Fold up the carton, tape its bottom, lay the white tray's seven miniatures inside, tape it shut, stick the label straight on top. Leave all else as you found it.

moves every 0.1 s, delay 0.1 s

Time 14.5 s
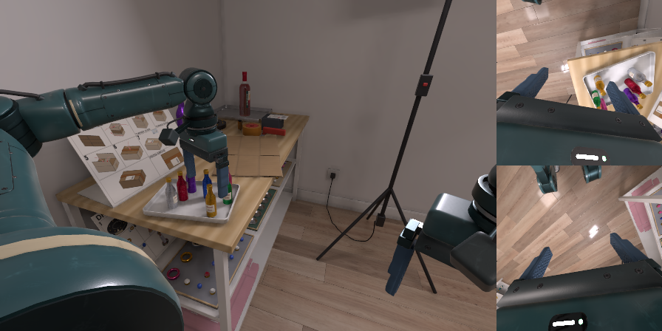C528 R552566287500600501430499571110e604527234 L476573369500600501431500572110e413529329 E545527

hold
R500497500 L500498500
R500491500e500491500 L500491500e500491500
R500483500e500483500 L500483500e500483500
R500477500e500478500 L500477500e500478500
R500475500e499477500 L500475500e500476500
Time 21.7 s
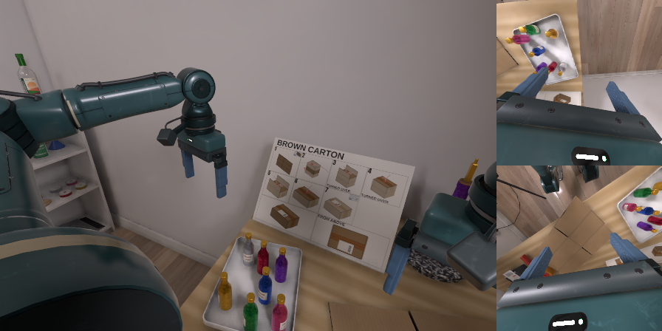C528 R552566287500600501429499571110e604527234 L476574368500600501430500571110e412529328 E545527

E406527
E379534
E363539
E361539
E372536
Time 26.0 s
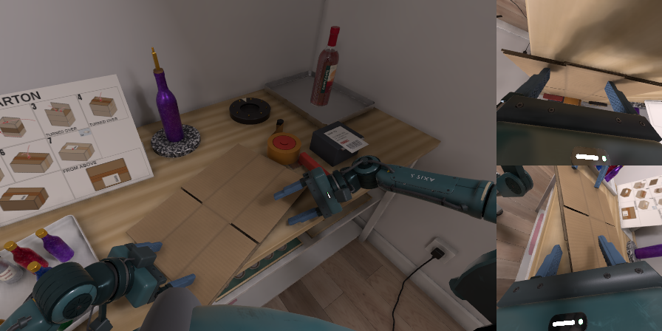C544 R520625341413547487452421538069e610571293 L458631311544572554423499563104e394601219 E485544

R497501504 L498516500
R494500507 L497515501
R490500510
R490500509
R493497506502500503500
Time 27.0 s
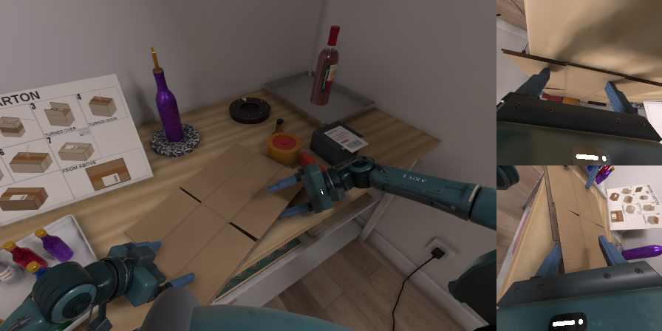C544 R515623345408538492461413531070e607574294 L458631311543572554422500562104e393601219 E485544

R494498504503500505500
hold
hold
R498499502 L498515499497502502500
hold
R496498503501500502500e498506498
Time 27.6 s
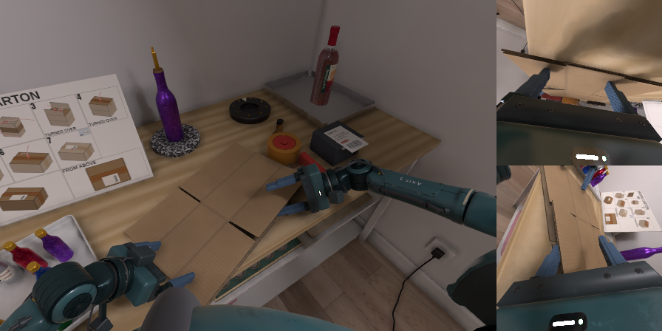C544 R513622346406534493466410527070e605577293 L458631311543572555421500562104e394601219 E485544

R495497504502500503486e496512495 L498512499497502502476
R496495503502500503500e497510495 L498498499
R498493501502499503473e499504497 L499480498497503502460
R500492499e501500498 L504457496500507499500
R501492499501499502478e501500498 L504443494502511497464
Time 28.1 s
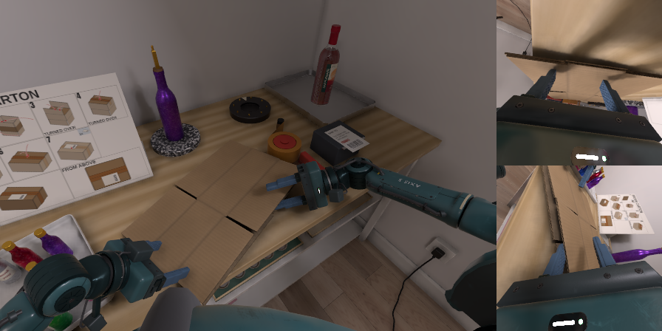C545 R513620347405530493469408524050e605580291 L458627310542574552422500563083e393600220 E485544

R501493499e501500498 L494445501502513496500
R501493499501499501481 L481451514502514495465e481477519
R501493499501498501500 L469465527503514495500e486481519
R501492499501498502480 L463478536503513495467
R501492500501499502500 L459485542503513495500
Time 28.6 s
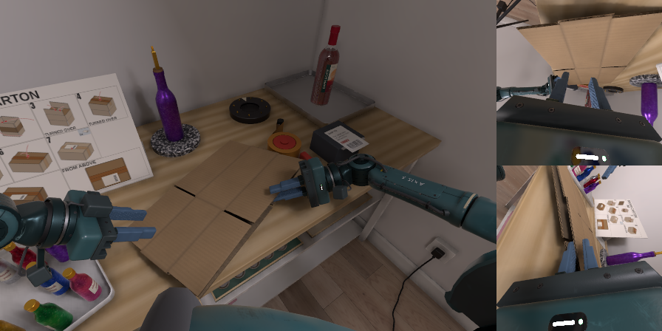C545 R513616346404528491471407522014e605580291 L451601315558569543439502580038e383590230 E485544

R501493499501499502500 L460489542503513496471
R500497499 L460491542503513496500
L461493542503512496500
L464494539503511496500
R500500500 L467495535502510497500
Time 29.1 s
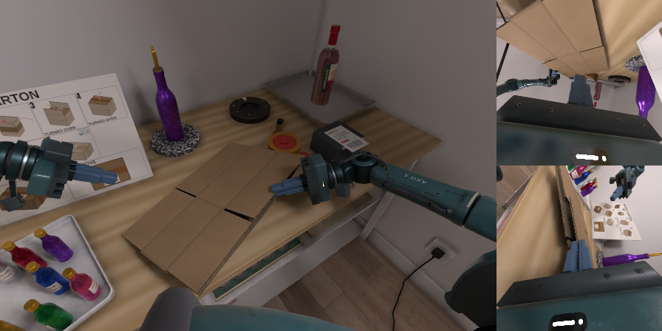C545 R513613346404526490473406520002e606579290 L427593340575560529463501593000e385583250 E485544

L474496526502508498500
L488499513
L497502503
hold
hold
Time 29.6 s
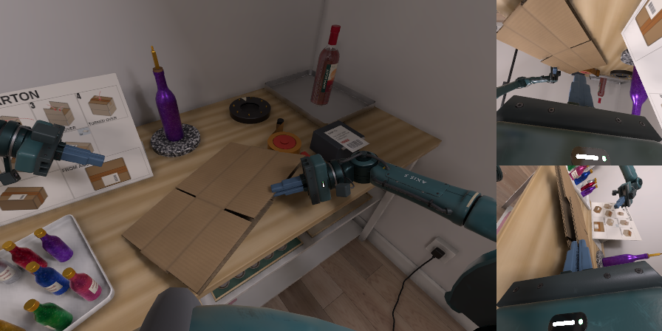C545 R513613346404526490473406520002e606579290 L419591349579557523472500596000e390576264 E485544

hold
R496482494495503493500
R491464488491506488500 L500500500
R488458488489506486500
R486459492488506486500
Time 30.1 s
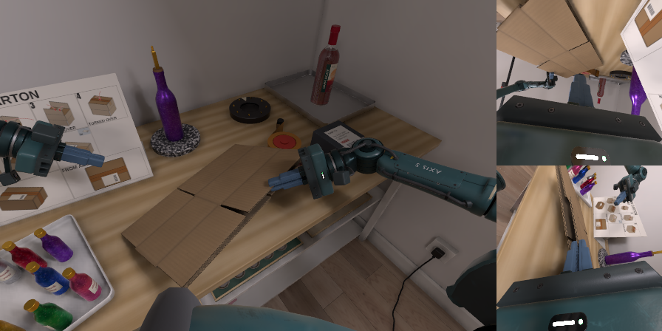C544 R511603343407536493464412530002e610572291 L419592349579557523472500596000e390576264 E485544

R483460497488506487500
R482464500488506488500
R480466502487506488500
R479469505487507488500
R478471508487507488500
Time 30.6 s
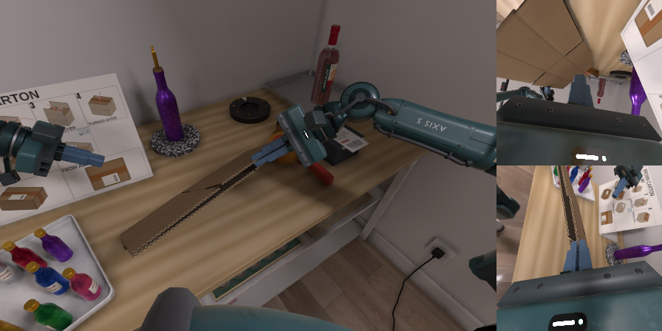C545 R501583342418557493449433554002e608560300 L419592349579557523472500596000e389576264 E485544

R478474512487507489500
R478477515487507489500
R478479517486507489500
R478482521486507490500
R478485524487508491500
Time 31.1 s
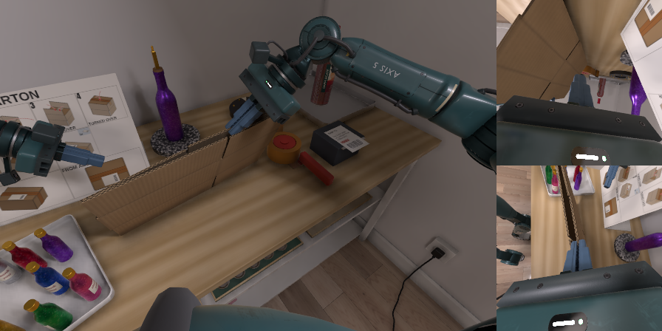C545 R489570349431571485445462575002e590552316 L419592349579557523472500596000e390576264 E485544

R479490526486508491500
R481494527486508492500
R483497529486508492500
R486499528488507493500
R491502518493505496500
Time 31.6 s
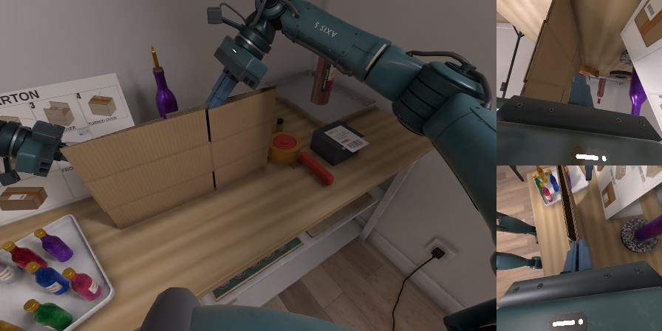C545 R479566362440576475452491587002e564543326 L419592349579557523472500596000e389576264 E485544

R496504509497503499500
hold
hold
hold
L510500481499500501500
L521500462499498502500
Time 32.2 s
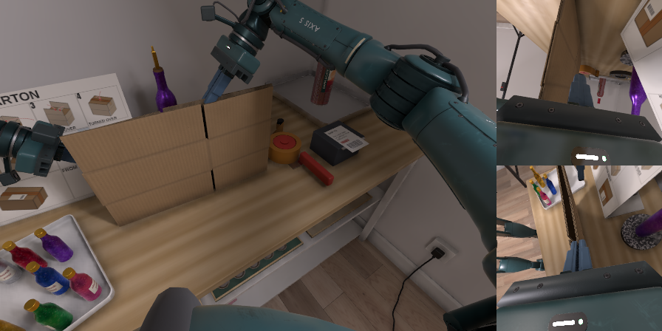C545 R476566367442576472456499590002e556541327 L419592349579557523472500596000e390576264 E485544

L527501456499497503500
L531500459499497503500
L536500465498496503500
R500502502 L540500469498496504500
L545500476498497504500
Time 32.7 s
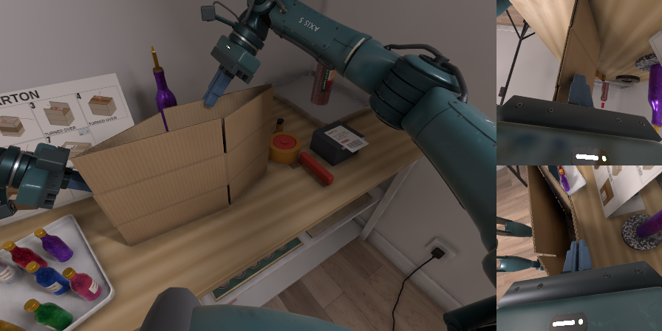C545 R476566367442576471455500589002e555541327 L434592328573562527466500594000e383584244 E485544

L548501484498497503500
L550501492498497503500
R499502502 L549500498498497504500
R494502499 L548500505498497504500
R488502496 L541500510498497503500
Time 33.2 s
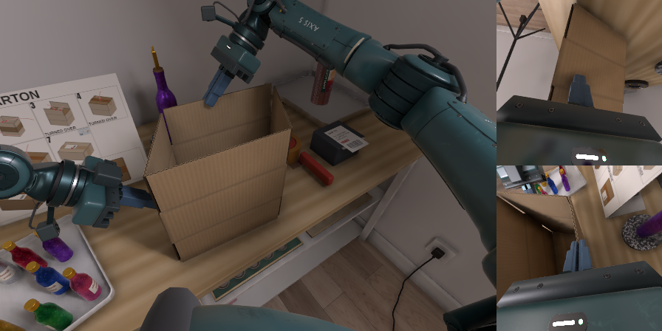C545 R476566367442576471454500589002e555541327 L460592321566569530458500591000e388588247 E485544

R476502490 L527500514
R467502485 L513500518
R465502484 L506500521
R471502486 L504500520
R482503492 L502500513
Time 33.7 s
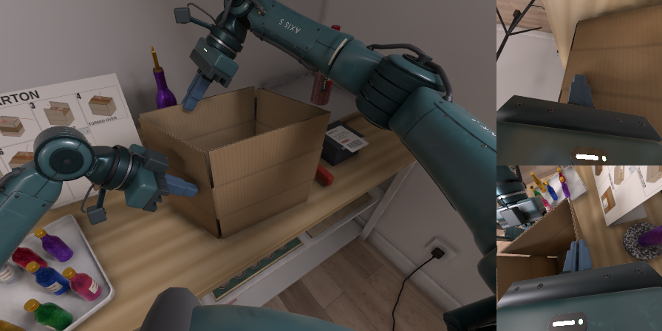C544 R465566362443577472455499589002e549541327 L473592329563571531456501590000e397589260 E485544

R495503498 L500500503
R514502507 L496496490
R529502514 L492491482
R531502515 L488487485
R524502512 L486487493
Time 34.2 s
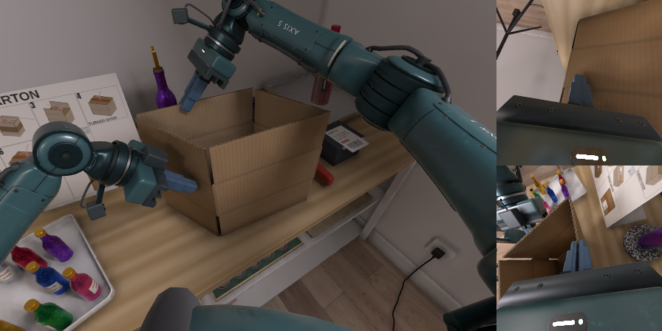C545 R467566363442576472456499590002e551541327 L471590328563571531456500590000e396588259 E485544

R519502509 L484486501500501499500
R516502508 L483484505
R510502505 L481480508499500502500
R504502502 L481476510498499505500
L481474511497499506500
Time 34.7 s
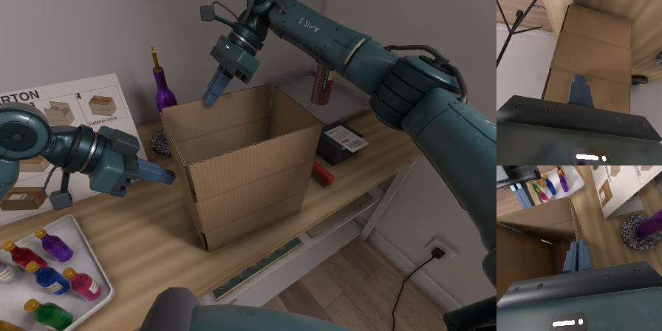C545 R476566367441576472456499590002e556541327 L463581328563571530457500590000e391583260 E485544

L483475511497500505500
L490484507
L497495502500500501500
hold
hold
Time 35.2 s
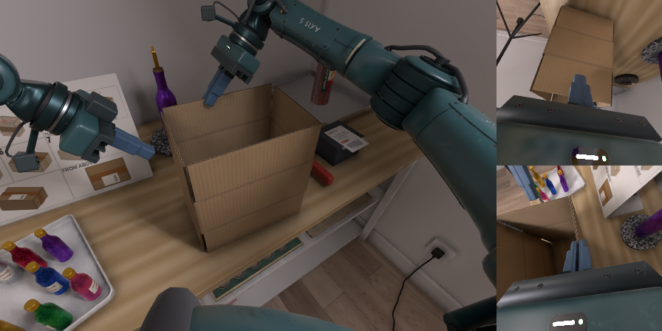C545 R476566367441576472456499590002e556541327 L456571332558576528456500590000e390574266 E485544

hold
hold
R500500500500500500500
hold
hold
hold
R500500500500500500521
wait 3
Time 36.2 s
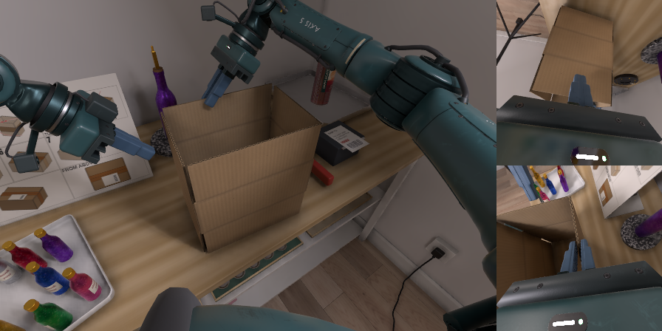C545 R476566367442576472456499590013e556541327 L456571332558577528456500590000e390574266 E485544

hold
hold
R503495501500500499500
R509481503500500498500
R521476505500501498496
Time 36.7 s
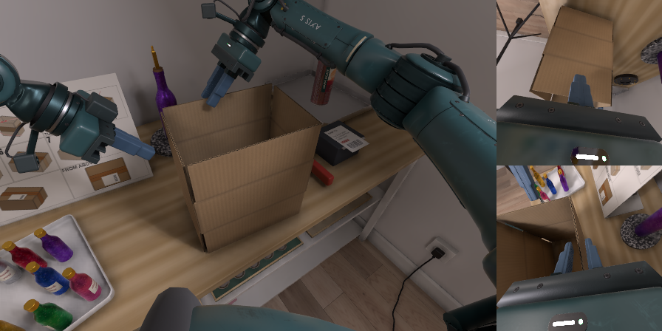C545 R477564368442577472456500590023e556541326 L456571332558577528456500590000e390574266 E485544

R540488506501501498500
R558499506501500498489
R566502503
R567501500500500500495
R567501500
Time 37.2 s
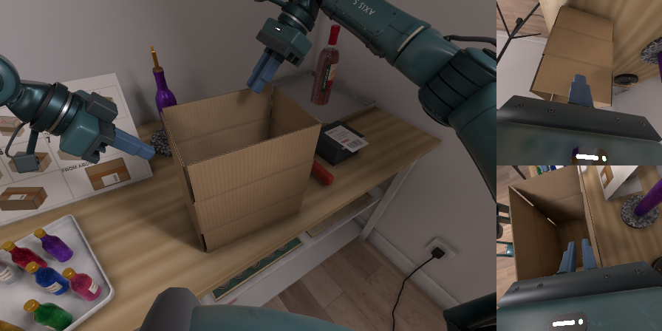C545 R501559370444579474457499590012e571539324 L456571332558577528456500590000e390574266 E485544

R563503500499500499495
R550510499
R535519498
R516529498500499500500
R500530497 L505501503500500501500
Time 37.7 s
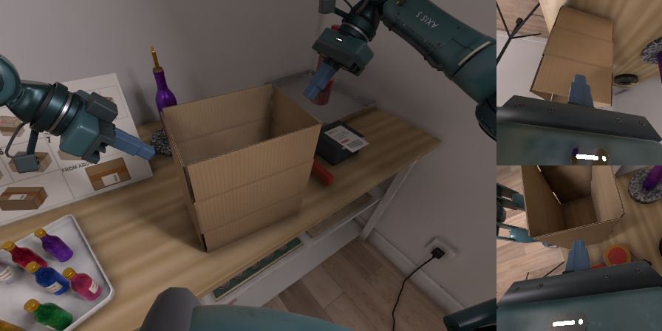C545 R530564370444579474457500590000e589542318 L456571332558577528456500590000e390574266 E485544

R488518494 L517501511499500502500
R481507491 L528501517498500503500
R475503488 L533502518
R470507486501500499500 L533507517499500502500
R465515483502500495500e495503502 L535515516498500505500
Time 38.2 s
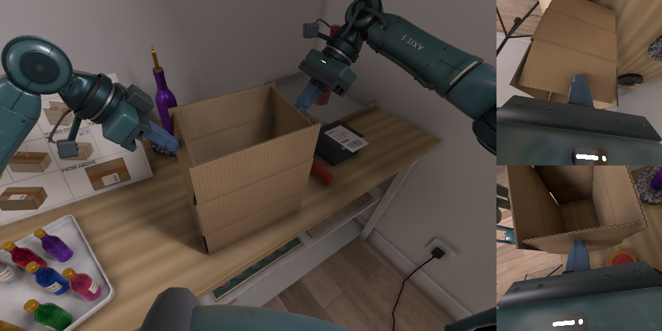C545 R523573365445579474457500590000e591547316 L468572339555579526456501590000e398572275 E485544

R466525483504500491500e492502504 L533525515496500509500
R473533487506499488500e490502505 L526533512495500513500
R482537491507499485500e489503505 L517536508493501515500
R490539495506499484500 L509538503492501516500
R495545497505498483500 L504544501491500517500
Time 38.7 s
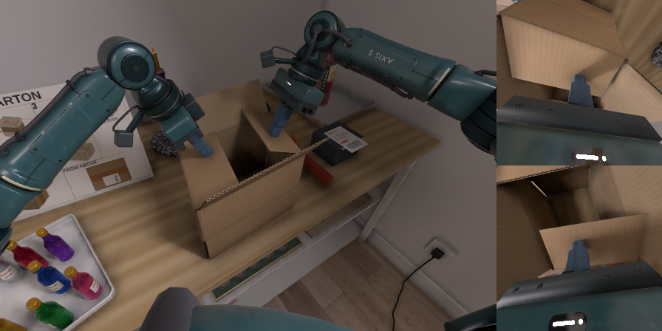C544 R512582361460590484458497591000e587546320 L478582345539590520456499590000e412568287 E485544

R499552499504498482500 L500551500489500517500
R498506508499500501510 L499505508499500499500
R500505506500500499505 L500505506
R499506505
hold
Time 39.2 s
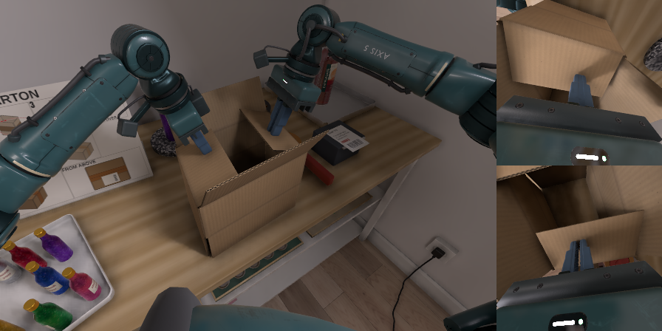C545 R512582362468594489457496590005e586544319 L478581346529594518455497589000e415563288 E485544

hold
R497509498498502499500 L502508501497503500500
R497512495497503498500 L502510503495505499500
R498514491497501498500 L501512507496504499500
R499515489 L500513511
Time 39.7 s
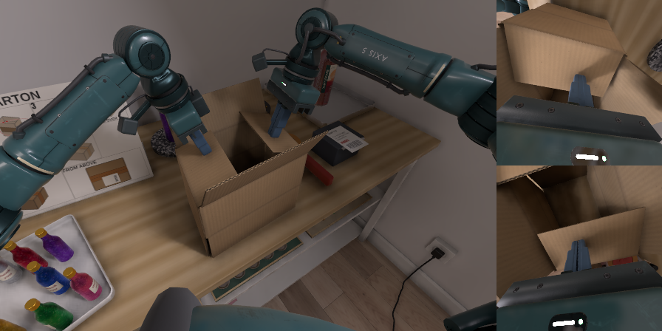C544 R513583361470595488460498592000e586544320 L478582347530595513459500591000e416563290 E485544

R499515487 L500513512
R499514488 L501511511
R499510493 L501508507
hold
L500502501
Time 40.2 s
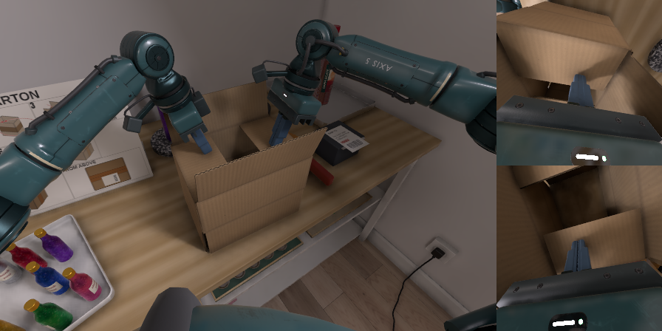C545 R513586356471595487459500591000e588546318 L477585351529595512460501592000e418562290 E485544

hold
R500505500 L499504500500500500500
R497514502500497498500 L499511498500497502500
R496524505502495494500 L498520494499494505500
R497530509504496490500 L498527488496496510500
R501530514507498486500 L497531483492499514500
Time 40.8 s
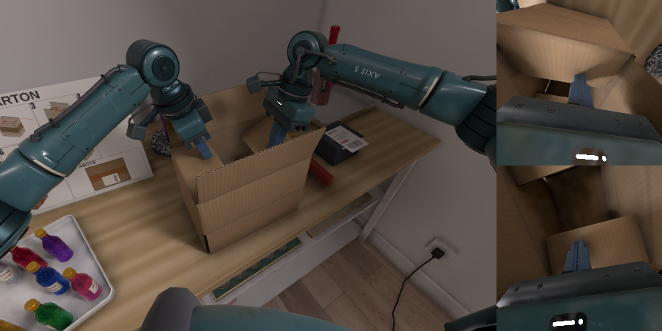C544 R512592357477597488455500589000e586547319 L477590349524596513455499589000e418564290 E485544

R507526515508500484500 L495528482491500516500
R512522515508500484500 L490524484491500516500e506494503
R513517512506500490500 L487518488494500510500e496492501
R512512508 L487512492e489498497
R508507504 L491507495
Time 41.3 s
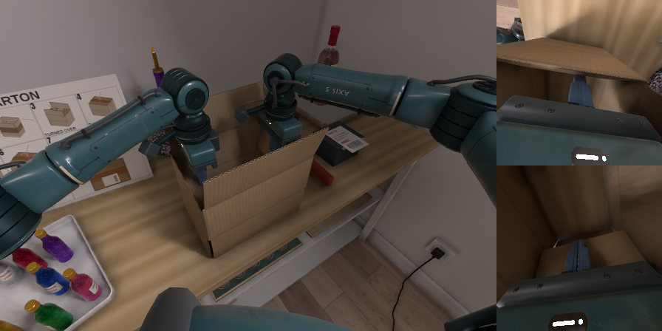C545 R516604364500600500455500589000e578548322 L473602341500600501455500589000e421563291 E485544

R502497501 L497499498
R496474499 L503475502e502479507
R491449497 L508449505e503454512
R491438496498500503500 L508438505501501496500e498447509
R493437496496500507500 L506437504503502491500e493457503
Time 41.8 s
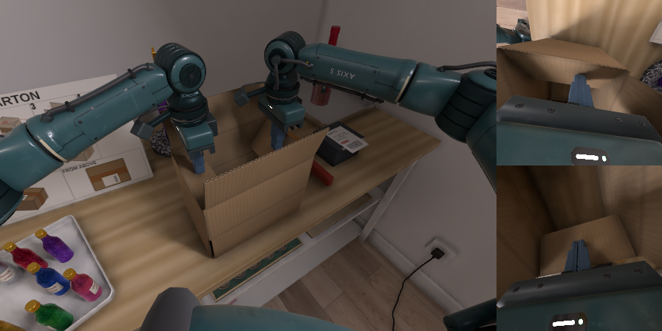C545 R515590363499600500455500589000e579544322 L474589342501600501455500589000e419554292 E485544

R495440497494500510500 L503440504505504487500e487472497
R495443494493500513500 L501442506506506483500
R491462478493500514500 L494461520506506481500
R486480462493501514500 L487480536507506481500
R482493452493500513500 L482493545507507480500
